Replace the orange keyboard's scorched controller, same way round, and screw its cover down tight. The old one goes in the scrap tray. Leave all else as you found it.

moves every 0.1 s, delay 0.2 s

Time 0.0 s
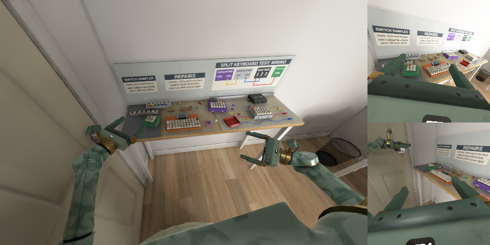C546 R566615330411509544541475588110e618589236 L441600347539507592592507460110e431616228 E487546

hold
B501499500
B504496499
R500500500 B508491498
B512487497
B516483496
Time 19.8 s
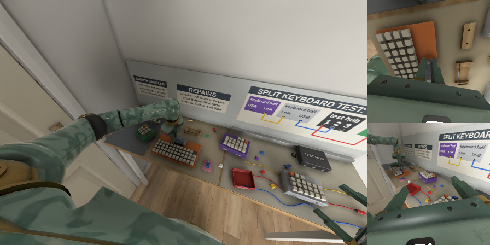C547 R610607274451509586583476550110e601585165 L484639352500600501574499568013e421577316 E521547

L500499500500554500500
L500500500500554500500
L500500499499554500500
L500500499500554500500
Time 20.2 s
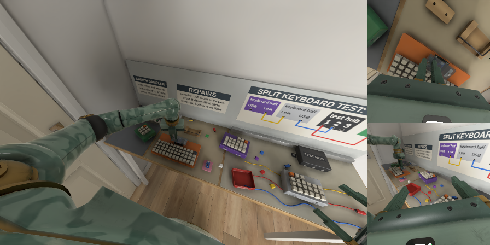C547 R610607274451509586583476550110e601585165 L484638352500600501600500491013e422578316 E521547

L500500500500555500500
L499499500500555500500
L499499500500554500500
L500500500500550500500
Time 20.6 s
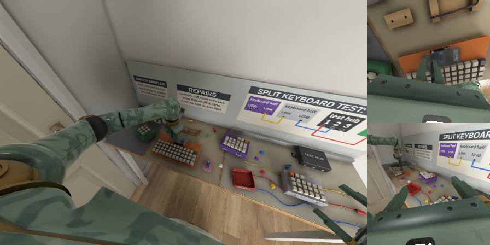C547 R610607274451509586583476550110e601585165 L484639352500600501551501414013e422578315 E521547

L500500500500531500500
L500499500500511500500
hold
hold
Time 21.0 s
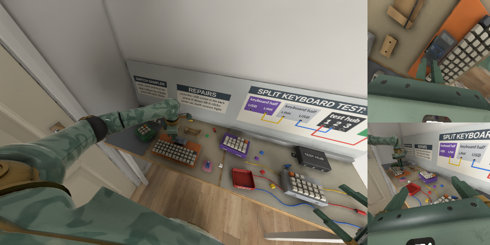C547 R610607274451509586583476550110e601585165 L484639352500600501504501400013e422579315 E521547

hold
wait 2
L500500500500476500487
L500500500500453500500
L499500500500446500500
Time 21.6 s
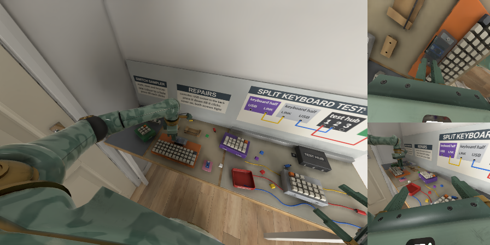C547 R610607274451509586583476550110e601585165 L484639352500600501519501402006e422579315 E521547

L499500500500446500500
L499500500500446500500
L500500500500446500500
L500500500500446500500e501502499
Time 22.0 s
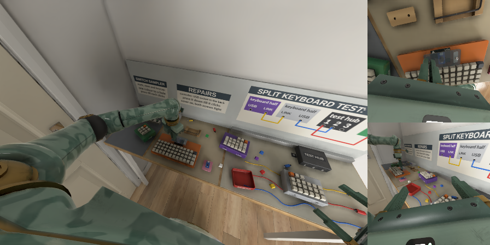C547 R610607274451509586583476550110e601585165 L484639352500600501585500448006e421578316 E521547

L500500500500445500500
L500500500501445500500
L500500500501446500500
L500500500500446500500
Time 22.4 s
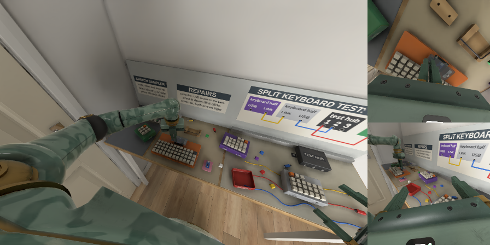C547 R610607274451509586583476550110e601585165 L484639352500600501596500529006e422578316 E521547

L500500500500446500500
L500500500500445500500
L500500500500445500500
L500500500500446500500
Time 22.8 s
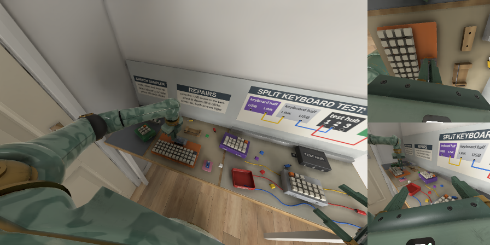C547 R610607274451509586583476550110e601585165 L484638352499600501543499590006e422577316 E521547

L500500500501446499500
L500500500501446499500
L500500500500445500500
L500500500500445500500
